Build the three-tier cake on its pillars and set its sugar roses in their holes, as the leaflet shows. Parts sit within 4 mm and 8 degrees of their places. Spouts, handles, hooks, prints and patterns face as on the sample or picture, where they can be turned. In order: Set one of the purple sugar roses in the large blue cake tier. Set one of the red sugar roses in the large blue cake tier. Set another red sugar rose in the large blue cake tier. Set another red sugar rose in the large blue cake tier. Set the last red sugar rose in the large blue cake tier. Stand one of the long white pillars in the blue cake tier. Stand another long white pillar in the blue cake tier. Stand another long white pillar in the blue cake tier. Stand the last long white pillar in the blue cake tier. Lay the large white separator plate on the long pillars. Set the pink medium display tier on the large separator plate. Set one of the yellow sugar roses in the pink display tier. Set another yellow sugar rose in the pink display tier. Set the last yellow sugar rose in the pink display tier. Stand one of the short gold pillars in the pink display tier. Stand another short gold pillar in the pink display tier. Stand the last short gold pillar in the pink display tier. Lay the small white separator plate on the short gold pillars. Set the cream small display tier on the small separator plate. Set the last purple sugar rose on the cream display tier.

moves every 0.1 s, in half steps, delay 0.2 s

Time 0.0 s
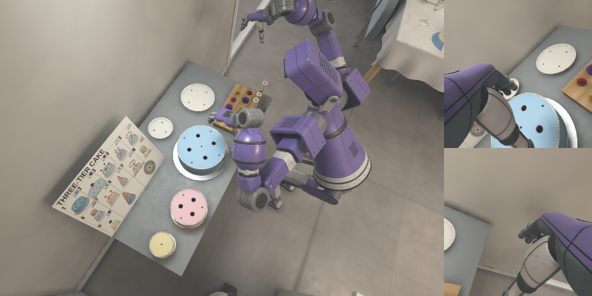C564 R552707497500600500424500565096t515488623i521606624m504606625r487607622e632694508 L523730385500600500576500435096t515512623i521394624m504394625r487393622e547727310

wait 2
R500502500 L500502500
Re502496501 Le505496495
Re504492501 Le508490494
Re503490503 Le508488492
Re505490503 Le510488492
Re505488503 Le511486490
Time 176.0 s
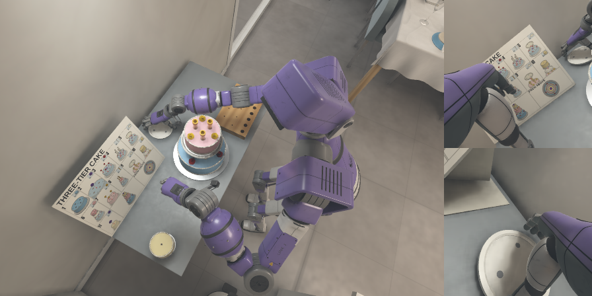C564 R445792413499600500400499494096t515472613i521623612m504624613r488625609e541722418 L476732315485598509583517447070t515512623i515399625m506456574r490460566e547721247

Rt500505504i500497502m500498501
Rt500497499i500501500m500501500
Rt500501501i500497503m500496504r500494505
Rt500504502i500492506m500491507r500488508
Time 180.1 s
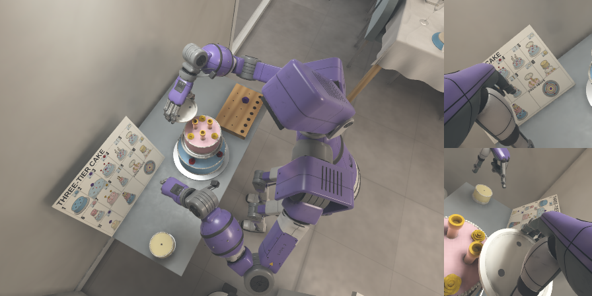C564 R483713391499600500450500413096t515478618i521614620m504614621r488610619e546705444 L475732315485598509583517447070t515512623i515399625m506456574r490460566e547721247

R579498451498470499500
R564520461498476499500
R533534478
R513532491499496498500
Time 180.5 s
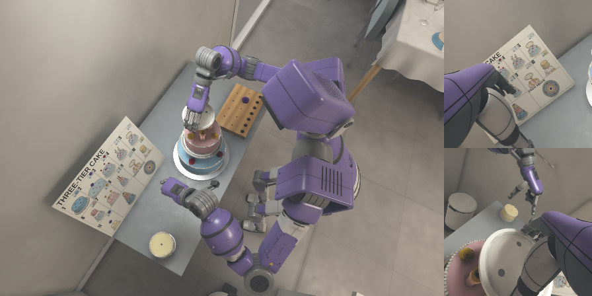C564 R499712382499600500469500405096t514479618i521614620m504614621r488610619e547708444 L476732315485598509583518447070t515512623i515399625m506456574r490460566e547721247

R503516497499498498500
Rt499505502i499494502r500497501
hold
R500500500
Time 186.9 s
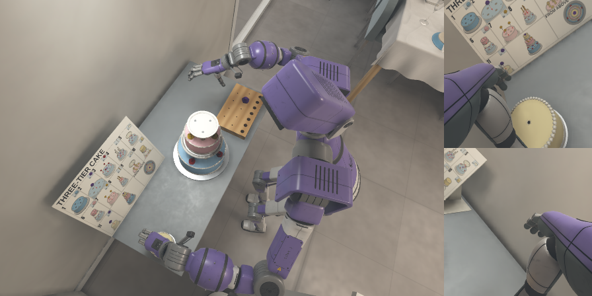C564 R501732443483598501402483503096t515469611i521625612m504625613r487625609e603709465 L463770274500600500589500455096t516535608i520373609m504380613r486387613e555719242

L502508501t499495505i500508507m500504505r500506505
L501526502t500489509i500513510m500511509r500511509
L501538502t500488509i500513510m500512510r500511509
L500540500t500490507i500512508m500512509r500511508
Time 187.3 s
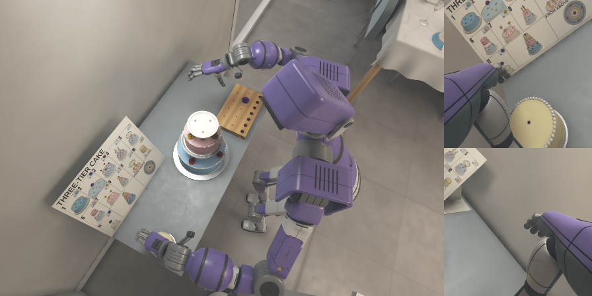C564 R501732443483598501402483503096t515469611i521625612m504625613r487625609e603709465 L463771274500600500589500455096t515534609i521375611m504373612r488374608e555720243

L500540500t500494504i500506504m500505504r500504503
L500536500t500496502i500504502m500505502r500505503
L500524500t500496502m500503501r500503502
L500512500i500502501m500502501
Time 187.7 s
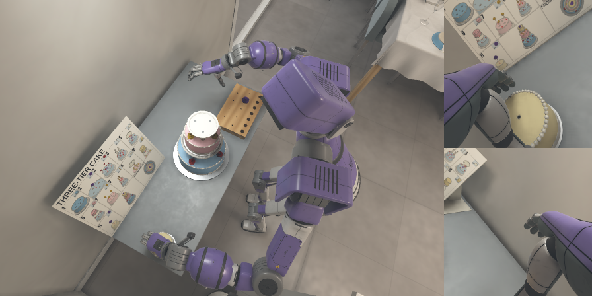C564 R501732443483598501402483503096t515469611i521625612m504625613r487625609e603709465 L463780274500600500589500455096t515522618i521388621m504386622r488385617e555723245

Lt500502498i500503501m500503501
Lt500506497i501500500m500501500
Lt500499501i500499500
Lt500497501i500501500r500506503
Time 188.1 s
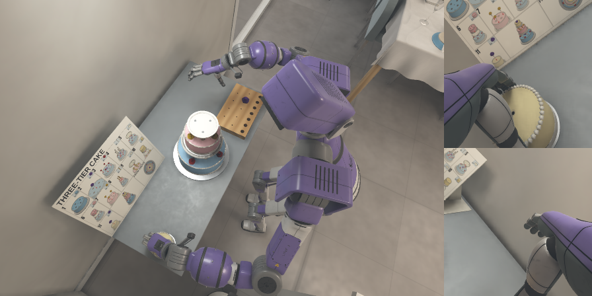C564 R501732443483598501402483503096t515469611i521625612m504625613r487625609e603709465 L463782274500600500589500455096t515519619i521390622m504389623r488388619e555724246

Lt500496502i500504503m500504503r500505503
L499500502t500493504i500509504m500510503r500509502
Lt500490505i500510503m500511502r500512501
Lt500488504i500510501m500511500r500512500
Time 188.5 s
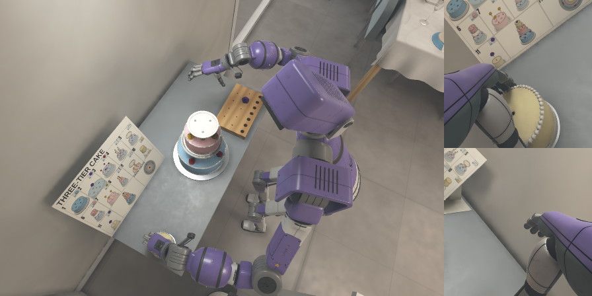C564 R501732443483598501402483503096t515469611i521625612m504625613r487625609e603709465 L463782274500600500589500455096t515518620i521392623m504391624r488393621e555724246

Lt500488502i500501500m500511500r500510500
Lt500498501i500501501m500500501r500501500
Lt500496502i500504502m500500501r499500500
Lt500491503i500507502m500502501
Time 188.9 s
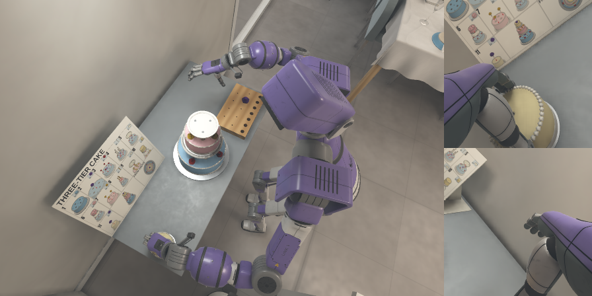C564 R501732443483598501402483503096t515469611i521625612m504625613r487625609e603709465 L463782274500600500589500455093t515509623i521400625m504402625r488406622e555724246

Li500506501m500503500r500501500
Lt500489503i500506501m500504500
hold
Lr500502500
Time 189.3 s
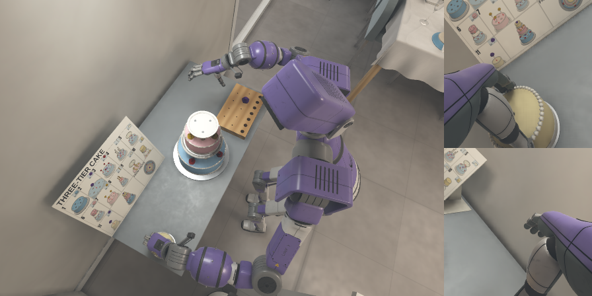C564 R501732443483598501402483503096t515469611i521625612m504625613r487625609e603709465 L463782274500600500589500455094t515510624i521401626m504401626r487406622e555724246

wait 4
L500500500
L500498500
L500494500
L500484500
L498468499
L501450502
L503430511500502500500
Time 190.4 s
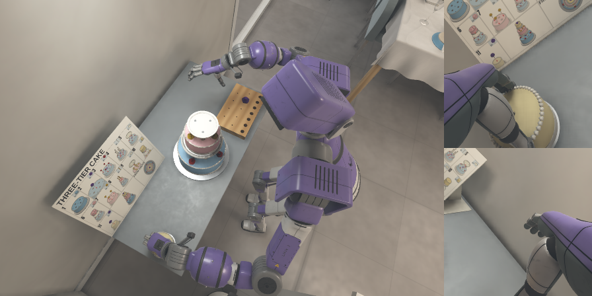C564 R501732443483598501402483503096t515469611i521625612m504625613r487625609e603709465 L463779274500600500589500455094t515510624i521401626m504401626r487406622e555723245

L508418523500506500500
R500500500 L513412537500512500500e491478487
L518410550501516498500e486480490
L518412557501516498500
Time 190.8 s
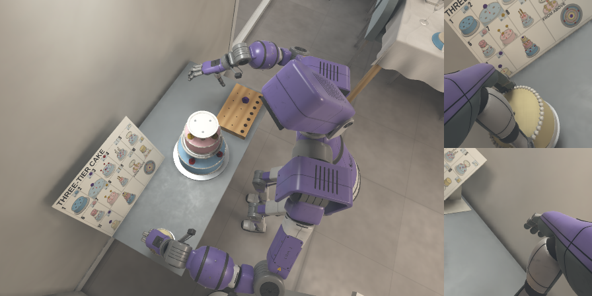C564 R501732443483598501402483503096t515469611i521625612m504625613r487625609e602709465 L464764277500600500588500452093t515510624i521401626m504401626r487406622e554717241

L521418561500516500500
L522420566500516500500
L523426568502516499500
L523428570502518501500t499491502r500502500
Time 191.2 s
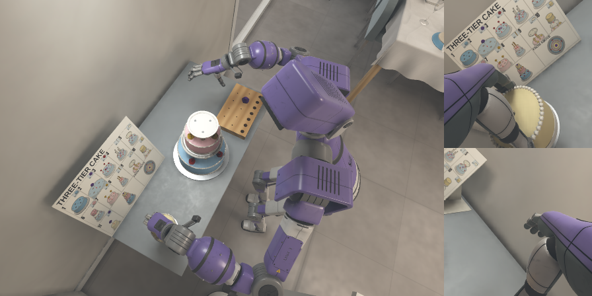C564 R501732443483598501402483503096t515469611i521625612m504625613r487625609e602709465 L468745290500600499581500442093t515510624i521401626m504401626r487406622e549713240

L524432573500518500500
L525434577501518498500
L526434580501518498500
L526438580502518501500
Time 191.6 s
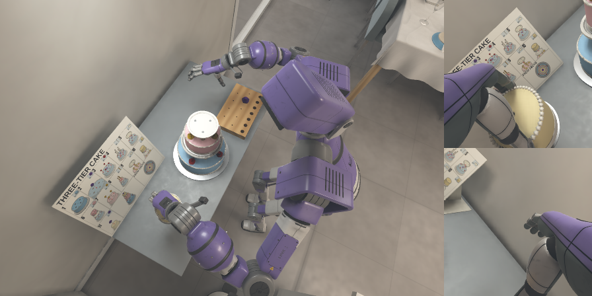C564 R501732443483598501402483503096t515469611i521625612m504625613r487625609e602709465 L474730306500600499573500432093t515509624i521401626m504401626r487406622e539712245

L528440582502520501500
L529442584500520500500
L529444586500518500500
L529448586500518500500
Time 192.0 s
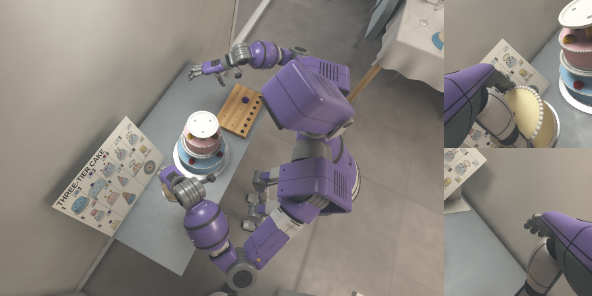C564 R501732443483598501402483503096t515469611i521625612m504625613r487625609e602709465 L479719321500600500564500423093t515509624i521401626m504401626r487406622e530711252

L530452589502518499500
L530454589502518499500e448472569
L531458591500518500500e452462564
L531462593500518500500e456464571
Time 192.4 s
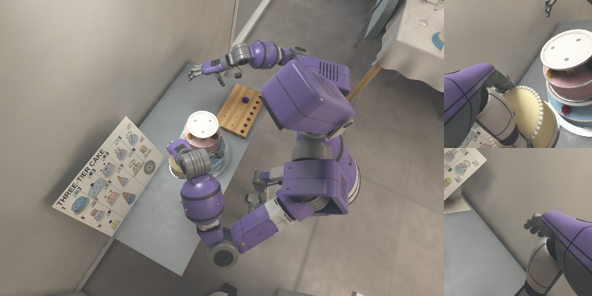C564 R501732443483598501402483503096t515469611i521625612m504625613r487625609e602709465 L486706342500600500552500414093t515509624i521401626m504401626r487406622e514706270

L532470596502516501500
L532476596502514501500
L532486596500516500500
L532498596500514500500
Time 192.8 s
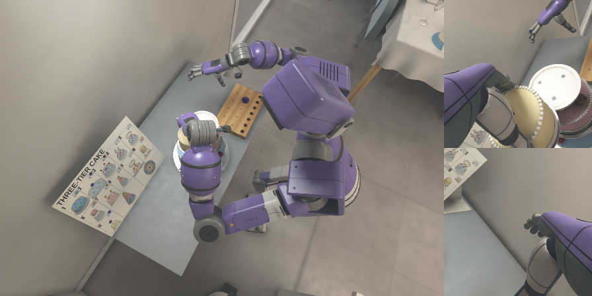C564 R501732443483598501402483503096t515469611i521625612m504625613r487625609e602709465 L493699362500600500541500409093t515509624i521401626m504401626r487406622e506699287

L525514575502510501500
L515530543
L507530519
L503514505
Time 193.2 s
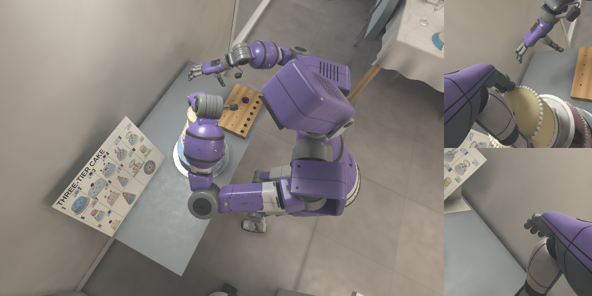C564 R501732443483598501402483503096t515469611i521625612m504625613r487625609e602709465 L499700381500600500532500405093t515509624i521401626m504401626r487406622e504699300

hold
hold
hold
L501504496501500502500
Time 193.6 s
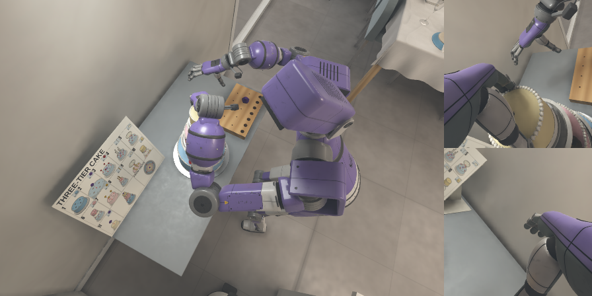C564 R501732443483598501402483503096t515469611i521625612m504625613r487625609e602709465 L500703382500600500532500405093t515509624i521401626m504401626r487406622e505701300

L505508495503500505500t500493502i499505501m501504500r500502501
L505512495504500507500
L505512497
L502514499501500502500
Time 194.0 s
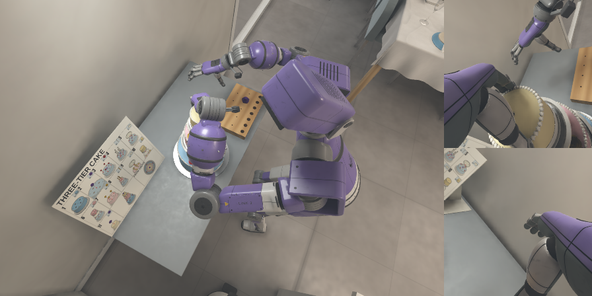C564 R501732443483598501402483503096t515469611i521625612m504625613r487625609e602709465 L500704381497600502532503405094t515510624i521401626m505402626r487406622e506702299

L501514498m500503500r500501500
hold
L500502500
hold
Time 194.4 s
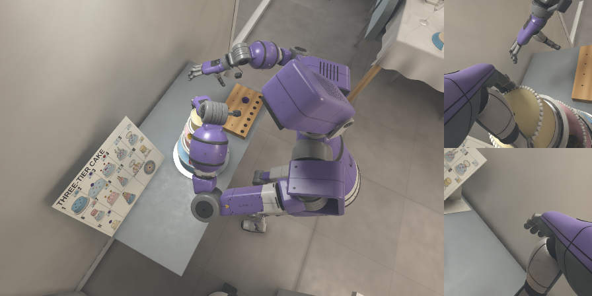C564 R501732443483598501402483503096t515469611i521625612m504625613r487625609e602709465 L501707381495600503532504405094t515510624i521401626m504402626r487406622e506705297

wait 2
Rt500502502i500497503m500499501r500498501
Rt501507506i501492507m501495504r500476507
Rt501513509i502486510m501488508r500436498
Rt499516509i502485509m502485510r502424471
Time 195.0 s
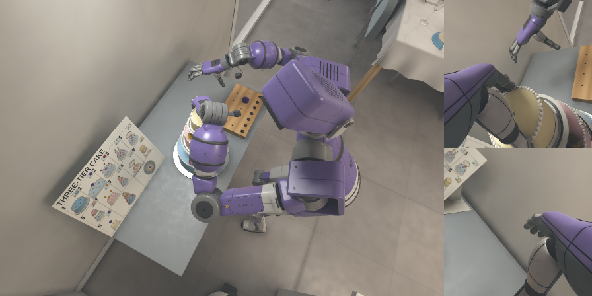C564 R501732443483598501402483503096t515471614i521622615m504623615r487619612e602709465 L501707381496600503532504405094t515510624i521401626m504402626r487406622e506705297

Rt501513506i502488506m501487508r503445454
Rt500507503i501494503
hold
Rr500499493
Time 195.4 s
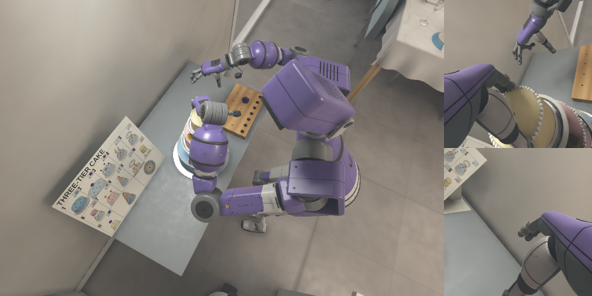C564 R501732443483598501402483503096t515486622i524607624m506608625r489542578e602709465 L501707381496600503532504405094t515510624i521401626m504402626r487406622e506705297

R501500502t500503501i500497501m500497500r500500495 L500500500t500494502i500504501m500502500r500501500
R506506518500502500500t500508502i500493501m500491500 Lt500498501i500501500m500501500r500501500
R512512539499506498500t500512501i500488500m500488500 L500498500t500501500i500499500m500499500r500499500
R527522561499514496500t500511500m500488500 Lt500501500i500499500r500498500
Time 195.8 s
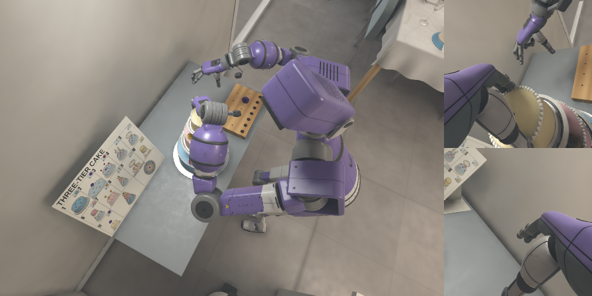C564 R502733444482598501402482503096t515490624i524601626m506603625r490541566e604709465 L501707381496600503532504405095t515511623i521401626m504401626r487406622e506705297

R541528577499522496500t500509499i500495498m500495500e552504491 Lt500501500i500498500m500498500r500497500
R553536579497528495500t499504500m500495500 L500498500t500502499i500498500m500497500r500497500
R560538570497530495500t500503500i500498500m500498500 L500492500t500506497i500494498m500492499r500493500
R571544560498530493500t500507501i500495501m500496500r500500499 L500474500t500507496i500492496m500490497r500486497
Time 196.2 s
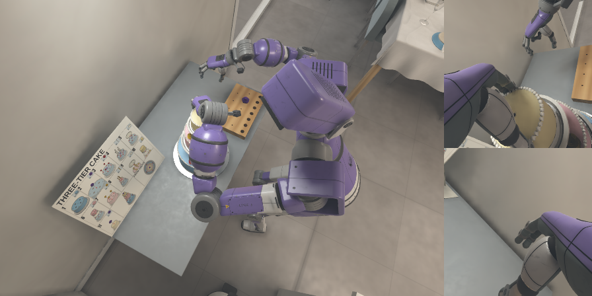C564 R510738459486599501403486518074t515503624i524591625m506592625r490541566e614709463 L501707381496600503532504405096t515513623i521398625m504399626r487403622e506704297

R579548546498530491500t500502500i500498500m500499500r500499500 L499454496t500504498i500493496r500487497
R585548529498532491500t500499500m500499500 L493440480501496502500i500491496m500496498
R588548513498532493500 L484438458501490502500t501500500
R590552497498532493500 L474460429504484501500t500499500
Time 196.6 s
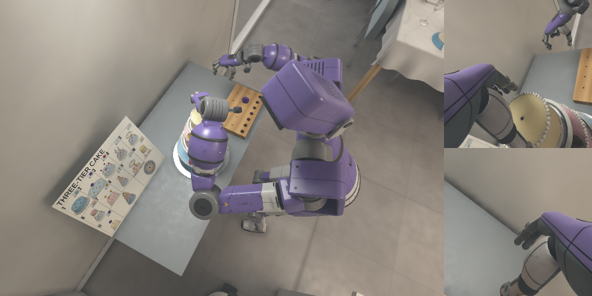C564 R527748470491600502409491540068t515506624i524588625m506589625r490540566e627716454 L500698379495600503533505406096t515519620i521393624m504389623r487389620e504699298

R585552484498530493500 L465492408504478501500
R583554468498530491500 L460518396504474501500
R579554461498530491500 L461534398504472501500
R567558458498526493500 L463546405506472502500
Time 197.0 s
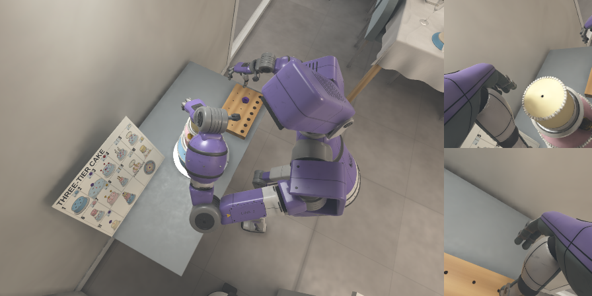C564 R544758468495600501419496558070t515505624i524589625m506589625r490540566e638721443 L494694364493600505545507411096t515517620i521391623m504389623r487388619e505698289

R554562461497522495500 L464554410505470503500
R532558473499514496500 L466562410503470503500
R510544492 L469566415503472503500
R499526502 L468572419506472502500
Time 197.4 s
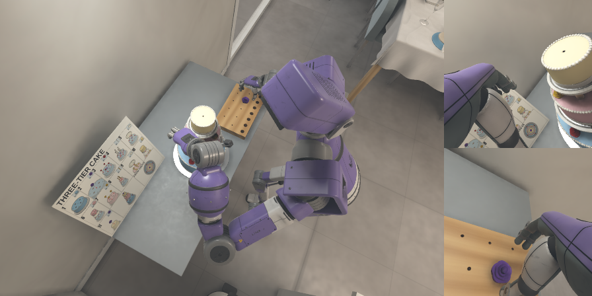C564 R558772459500600500431500572070t515504624i524589625m506589625r490540566e648727423 L485706341490599508565512425096t515518620i521391623m504389623r487388619e519707262

L469576421506472502500
L471578424503474503500
L474578429503476503500
L479564447502484501500
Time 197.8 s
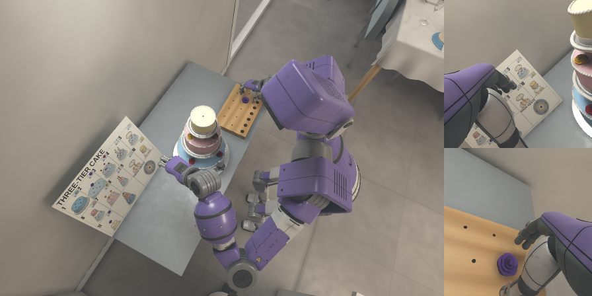C564 R558775459500600500431500573070t515504624i524589625m506589625r490540566e648728422 L479720326488599509577515438096t515518620i521391623m504389623r487388619e532711250

L487546465500492500500
L492522483499496502500
L498508493
hold
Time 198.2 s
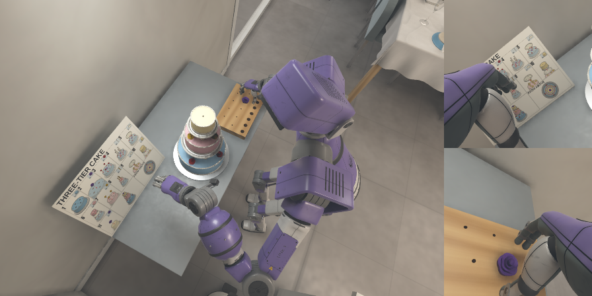C564 R558775459500600500431500572070t515504624i524589625m506589625r490540566e648728422 L475732316486599509583517447096t515518620i521391623m504389623r487388619e544712242

hold
R495520503t500503500i500496500m500497500
R493538504t500508500i500491500m500492500
R493538504t500512500i500487500m500488500
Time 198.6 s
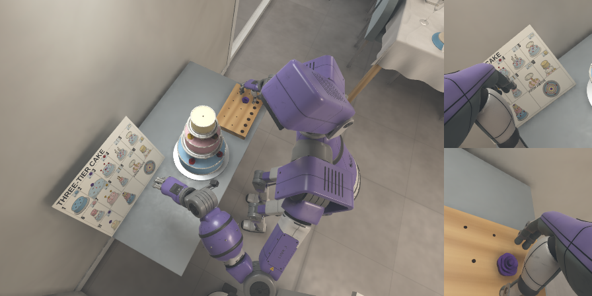C564 R558777460500600500431500572069t515505624i524588625m506589625r490540566e647729422 L475732315485598509583518447096t515518620i521391623m504389623r487388619e545712241

R495526505t500511500i500487500m501488500
R497514503t500510500i500488500m501488500
Rt500510500i500495500m500490500
R500500500t500508500i500495500m500495500
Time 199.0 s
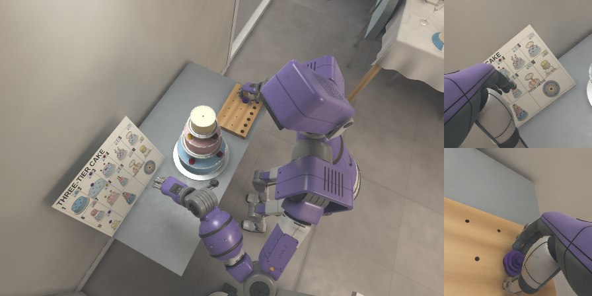C564 R556783461500600500431500572040t515518624i524572625m507574625r490540566e645731421 L475732316485598509583517447096t515518620i521391623m504389623r487388619e545712241

R500496500t500499500i500499500m500499500
R500480500t500502499i500498500m500497499r500501499
R498460499t500507498i499496499m500495498r500500497
R488440499500498500500t501511498i499495499m500495498
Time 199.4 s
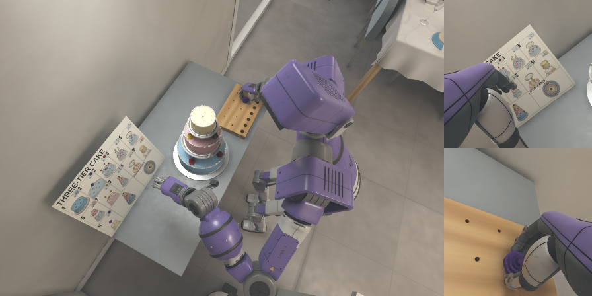C564 R556781460500600500431500572035t515520625i524570625m507570626r490540566e645730421 L475732316485598509583517447096t515518620i521391623m504389623r487388619e545712241

R474428495500492500500r500500497
R451422489500480500500t501511498i500494499m499493498r500500497
R433420480500468500500t500507499i500496500m500495499e457480584
R426418474500462500500t500508499r500500497e444474593
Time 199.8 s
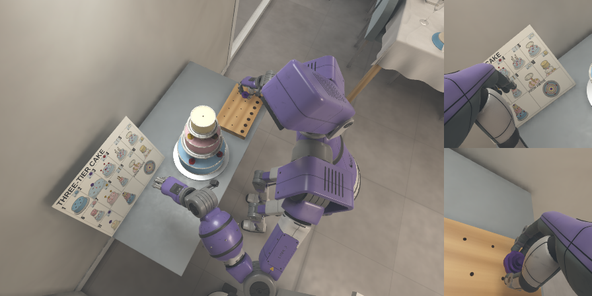C564 R551767459500600500426500567032t515522624i524569625m506570625r490540562e642728429 L475732316485598509583517447096t515518620i521391623m504389623r487388619e545712241

R427424470498462499500i499496499r500501497e435472586
R428426466498462499500
R433430463500462500500t501509499r500501498
R438432461499460502500t501511498m499495498r500501498
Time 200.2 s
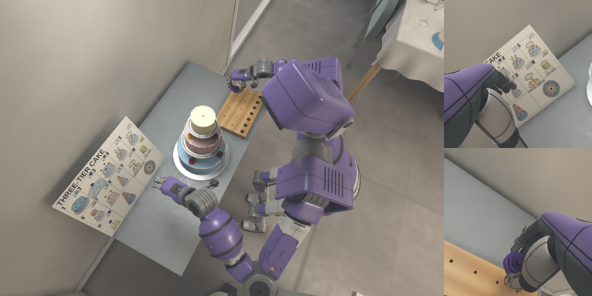C564 R535750453500600500410500544033t515521624i524568625m507569625r490541558e629722449 L475732316485598509583518447096t515518620i521391623m504389623r487388619e545712241

R441432457498460501500t501512497i500495499m499494498
R442432453498462501500r500501499
R445432452499462502500r500501499
R448434449499460502500t501511498r500501499
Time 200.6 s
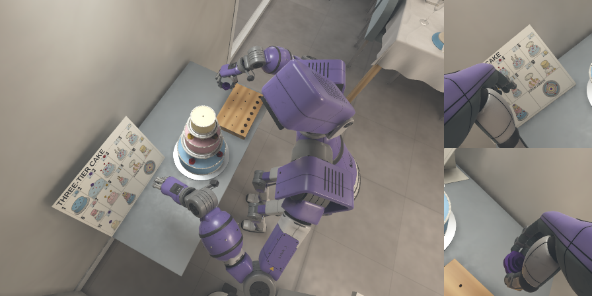C564 R522735444500600500401500516032t515522624i524568625m506569625r490542557e613712462 L475732316485598509583517447096t515518620i521391623m504389623r487388619e545712241

R452436448498460499500e419464524
R455436444498462499500e411486507
R456434439498462501500t501509499i499496499m500495499e404500495
R459434435498460501500t501508499m500496499
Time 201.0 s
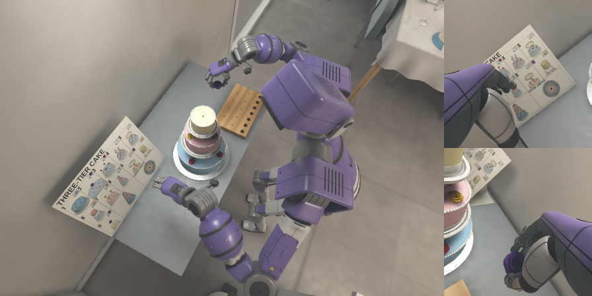C564 R513723434501600501400501490032t515522624i524568625m506569625r490543556e600704467 L475732316485598509583517447096t515518620i521391623m504389623r487388619e545712241

R462436432499460502500i499497499
R467436429499460502500
R471434424499460502500t500508499
R476436421500462500500 L500500500
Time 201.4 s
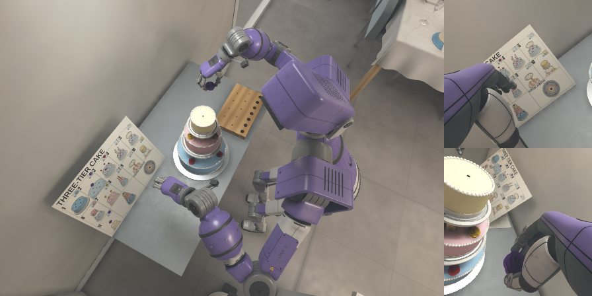C564 R504707418500600500409500458033t515521624i523569625m506569625r490543556e573703463 L475732316485598509583517447096t515518620i521391623m504389623r487388619e545712241

R479438416498462499500
R485440409498462501500e417456461
R492444407498462501500e426452459
R499454404500466500500e434452460
